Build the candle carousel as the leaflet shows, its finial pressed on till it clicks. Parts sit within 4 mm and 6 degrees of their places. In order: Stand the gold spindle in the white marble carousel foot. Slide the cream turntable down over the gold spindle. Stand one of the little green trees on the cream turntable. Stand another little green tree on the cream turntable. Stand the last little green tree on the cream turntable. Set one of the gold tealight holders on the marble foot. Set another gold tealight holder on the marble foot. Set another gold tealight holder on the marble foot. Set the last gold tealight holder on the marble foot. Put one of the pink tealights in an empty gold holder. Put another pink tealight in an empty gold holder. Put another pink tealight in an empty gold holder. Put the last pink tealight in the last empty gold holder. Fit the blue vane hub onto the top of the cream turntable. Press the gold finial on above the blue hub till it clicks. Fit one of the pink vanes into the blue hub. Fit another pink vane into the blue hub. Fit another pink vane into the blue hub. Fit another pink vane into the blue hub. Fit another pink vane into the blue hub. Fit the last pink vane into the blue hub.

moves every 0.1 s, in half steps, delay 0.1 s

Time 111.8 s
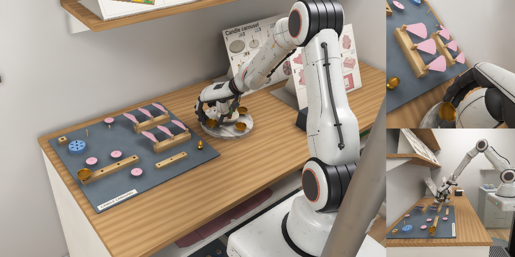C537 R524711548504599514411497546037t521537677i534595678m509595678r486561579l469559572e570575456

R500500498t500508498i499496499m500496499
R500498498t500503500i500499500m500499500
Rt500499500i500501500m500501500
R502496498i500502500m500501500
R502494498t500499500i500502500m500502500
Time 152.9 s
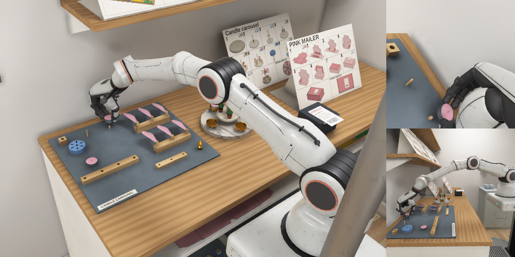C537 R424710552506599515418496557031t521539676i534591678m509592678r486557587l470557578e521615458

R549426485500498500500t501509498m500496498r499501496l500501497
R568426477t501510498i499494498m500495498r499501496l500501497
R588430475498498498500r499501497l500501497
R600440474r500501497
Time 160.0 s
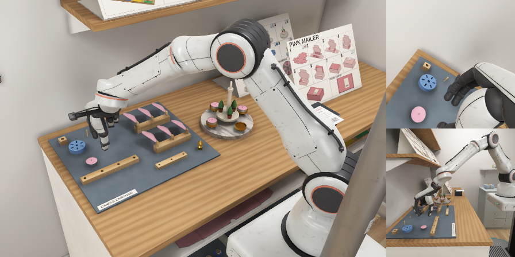C537 R427700498499600503455497589047t521532677i533601678m509601678r486557594l469556585e525581429

R471536475
R487520487
R497508494
hold
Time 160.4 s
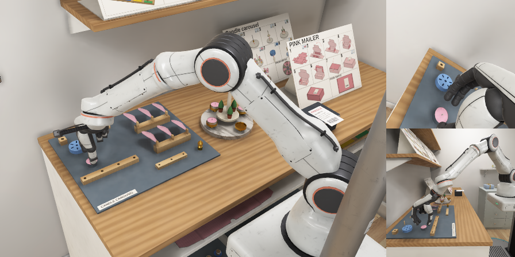C537 R420708492499600503457497590047t521532677i533601678m509601678r486557594l469556585e518587427

hold
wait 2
R504496502
hold
hold
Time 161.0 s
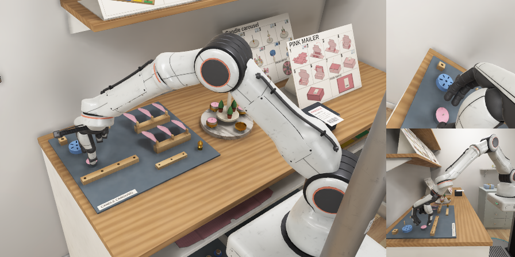C537 R420708492499600503457497590047t521532677i533601678m509601678r486557594l469556585e519587427

hold
R504514502498502502500
R504530502
R504534500
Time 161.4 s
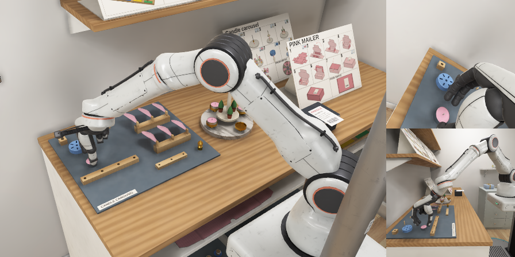C537 R420711493498600502458497591047t521532677i533601678m509601678r486557594l469556585e518588428

R502522498
R502508500
hold
hold
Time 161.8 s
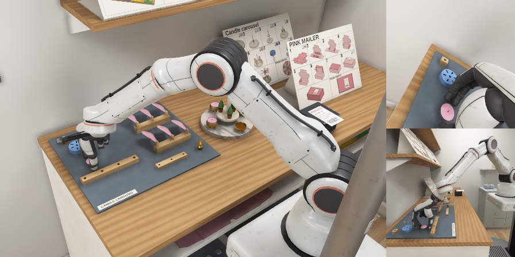C537 R420715493498600502458497591047t521532677i533601678m509601678r486557594l469556585e516590429

hold
Rt500506500i500494500m500495500
hold
Rt500505500i500494500m500495500
Rt500505500i500494500m500495500
Ri500494500m500495500
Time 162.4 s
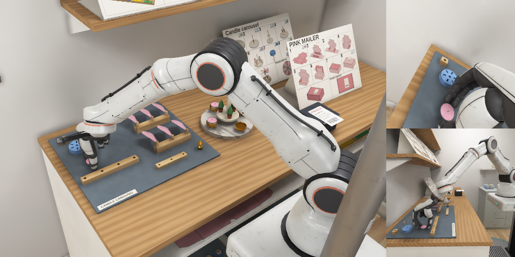C537 R420714493498600502458497591035t522538677i533594678m509595678r486557594l469556585e516590429

Rt499500500i500499500m500495500
Rt500502499i500498499m500499499
Rt500507498i500496499m500499499r500501499l501500499
Rt501511498i499495499m500498499r500500496l501501496
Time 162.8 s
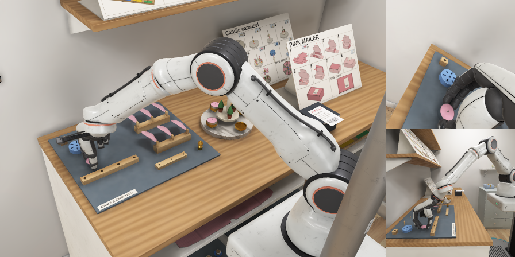C537 R420714493498600502458497591032t521538677i534592678m509592678r486557594l469556585e516590429

Rt501509498r500500496
R504488500m500497499r500500496l501501496
R506472499r500500496l501501497
R520458502m500496499r500501496l501501497
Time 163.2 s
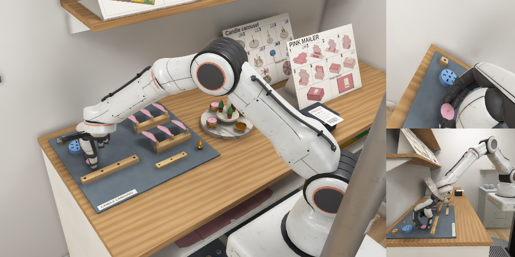C537 R420714493498600502458497591031t521540677i534592679m509593678r486557589l470557581e517590429

R543452510i500494499r500501496l500501497
R568454519500502500500t501509498r500501496l500501497
R587458526t501510498i499494498m500496498r500501496l500501497
R603466530500504498500r500501496l500501497
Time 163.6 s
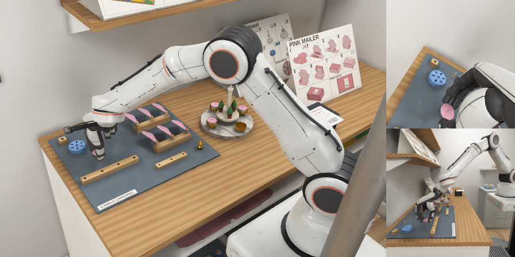C537 R428705495497600503458496591030t521540677i534592679m509592678r486558584l470558577e524581428

R610470534500506498500l500501497
R616474535498508498500t501511498r499502498
R616478537498510498500
R614480537500510498500
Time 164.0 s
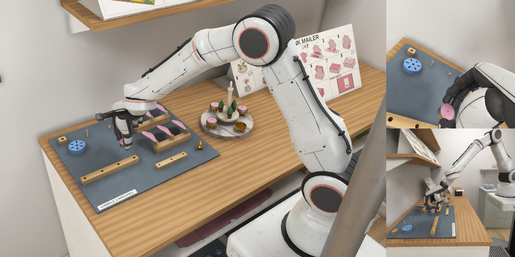C537 R454697502497600503463496593030t521540677i534591678m509592677r486559580l469560573e542568427

R614482537500512498500r500502499
R618482539500514498500
R616484539500516498500
R617486541500518498500
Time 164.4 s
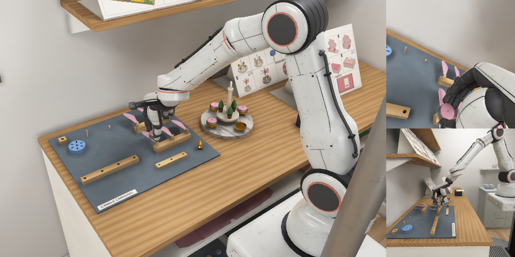C537 R479694511498600503471496596030t521540677i534592678m509592677r486561579l469560572e554562425

R614488539500520498500
R613488541500524498500
R613488541500528498500
R613492543500534498500
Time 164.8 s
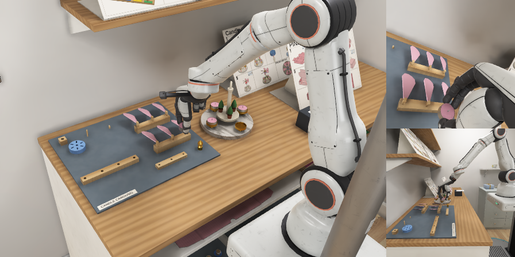C537 R501691518498600503484497599030t521540677i534592678m509592677r486561579l469560572e562559424

R613494545500538496500
R609500548500542496500
R609504550502550498500
R601514550502554498500
